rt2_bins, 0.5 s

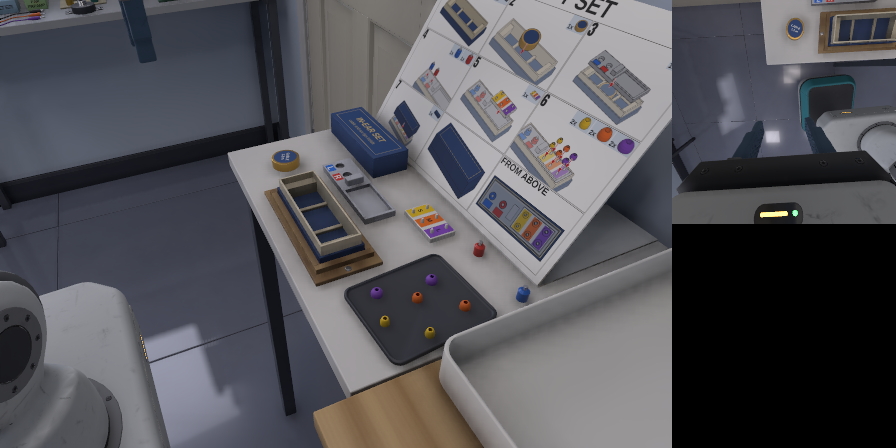R 286 347 207, 0 0 -100, -2 -100 0, 58. Camera 225 -323 417, 34 69 -64, 89 -46 -2

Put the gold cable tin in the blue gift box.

0 201 107 76 128 128 123 120
